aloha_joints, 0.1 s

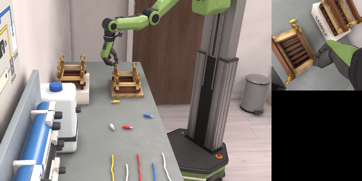R joints 50 0 43 -91 4, 609 -155 125, -57 4 -82, 82 -6 -58, 4, tips 16 35 125, 20 56 127, 4 52 124, -10 40 66. Torso joints 872. Base. Camera 1579 1264 784, -56 -70 -43, -79 61 5
[0.877, 0.003, 0.746, -1.591, 0.065, 0.04, 0.016, 0.035, 0.125, 0.020, 0.056, 0.127, 0.004, 0.052, 0.124, -0.010, 0.040, 0.066, 0.872, 0.000, 0.000, 0.000]

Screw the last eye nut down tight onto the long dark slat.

[0.862, 0.020, 0.771, -1.627, 0.366, 0.00, 0.014, 0.057, 0.117, 0.020, 0.046, 0.123, 0.005, 0.045, 0.121, -0.010, 0.041, 0.065, 0.872, 0.000, 0.000, 0.001]
